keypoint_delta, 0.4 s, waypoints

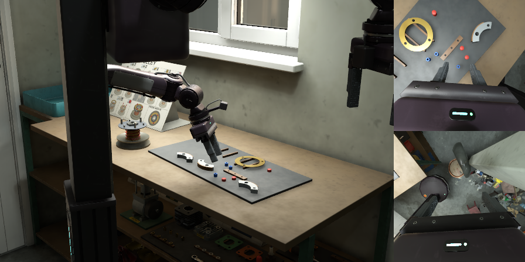R 316 239 856, 0 100 0, 33 0 -94, 110. L 64 581 1517, 39 91 -11, -26 0 -97, 52. Base. Camera 1466, 0 31 95, 100 0 0

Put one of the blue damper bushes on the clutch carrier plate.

R500500500500500500500500500 L498539501508499524496498478 B500500500
